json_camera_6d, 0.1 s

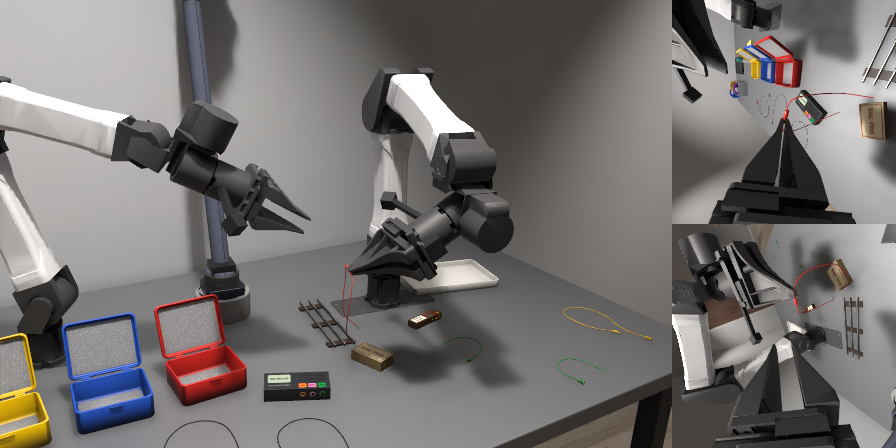R -54 -2 952, 84 37 41, -47 86 19, 20. L 30 66 954, -81 57 -10, 49 77 42, 4. Camera 532, 2 -95 -32
{"right": {"position": [-0.054, -0.002, 0.952], "rotation": [0.280, 0.350, -0.894, -0.472, 0.861, 0.189], "gripper": 0.020}, "left": {"position": [0.030, 0.066, 0.954], "rotation": [-0.318, -0.296, 0.901, 0.486, 0.765, 0.423], "gripper": 0.004}}

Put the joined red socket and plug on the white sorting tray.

{"right": {"position": [-0.069, -0.012, 0.952], "rotation": [0.282, 0.353, -0.892, -0.473, 0.860, 0.191], "gripper": 0.020}, "left": {"position": [0.066, 0.061, 0.950], "rotation": [-0.428, -0.253, 0.868, 0.519, 0.717, 0.465], "gripper": 0.000}}
